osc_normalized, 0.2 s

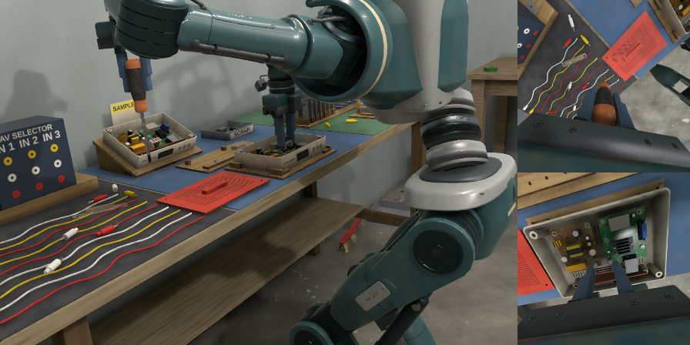R 333 -20 53, -1 0 -100, -1 -100 0, 32. L 401 360 254, -2 1 -100, -86 -51 1, 29. Base. Camera -381 975 376, 60 -74 -31, -79 -61 -8

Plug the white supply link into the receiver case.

[0.000, -0.004, -0.065, 0.000, 0.000, 0.013, 0.99, 0.000, 0.000, 0.000, 0.000, 0.000, 0.000, 1.00, 0.000, 0.000, 0.000]
